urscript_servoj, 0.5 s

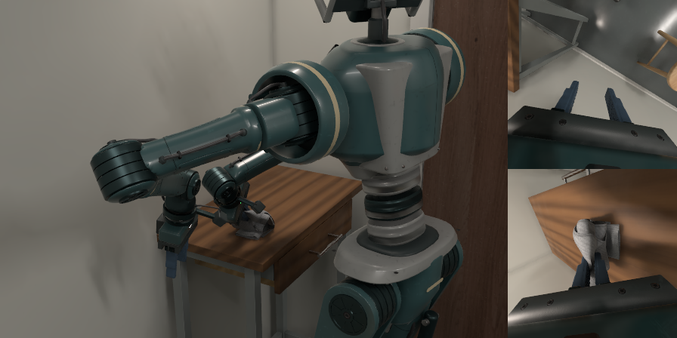R joints 56 -7 -95 66 32 -115 54, 433 -29 859, 27 -67 -69, -25 65 -72, 10. L joints 70 74 -107 129 49 -60 95, 333 284 882, 21 -3 -98, -45 88 -13, 50. Torso joints 479. Base. Camera -692 1090 1590, 65 -67 -36, -72 -69 -3
servoj([0.9761, -0.1227, -1.6586, 1.1561, 0.5628, -2.0097, 0.9399]) # right
rq_move(233) # right
servoj([1.2153, 1.2934, -1.8609, 2.2527, 0.8605, -1.0412, 1.6583]) # left
rq_move(139) # left
set_torso([0.479])
set_base([0.000, 0.000, 0.0000])

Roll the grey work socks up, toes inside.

servoj([0.9359, -0.2246, -1.7018, 1.0190, 0.5304, -2.0014, 0.9483]) # right
rq_move(238) # right
servoj([1.2150, 1.2940, -1.8610, 2.2525, 0.8605, -1.0399, 1.6578]) # left
set_base([0.000, 0.000, 0.0001])
